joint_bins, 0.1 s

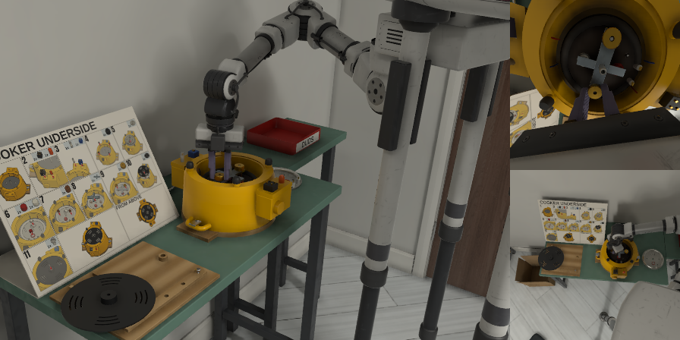R joints 14 108 -101 125 -81 71 154, 511 289 888, -1 0 -100, -72 -70 0, 23. Torso joints 642. Base. Camera -462 1044 1447, 68 -61 -41, -65 -76 4

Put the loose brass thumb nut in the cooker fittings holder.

128 125 129 127 127 131 84 0 128 128 128 128
